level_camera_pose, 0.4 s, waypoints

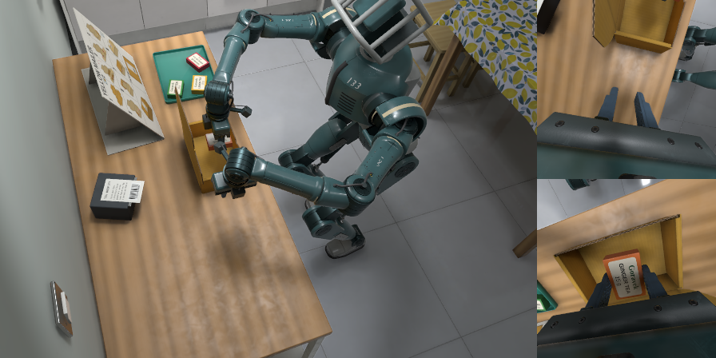R -81 1205 938, 0 100 0, 27 0 -96, 51. L -34 1139 708, -12 97 23, 94 4 33, 30. Base. Camera 2120, 5 83 55, 100 -6 0
R480801485500600500527500404051 L491785427488597523594504533030 B500500500

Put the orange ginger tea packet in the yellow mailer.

R482818476499600499532500405046
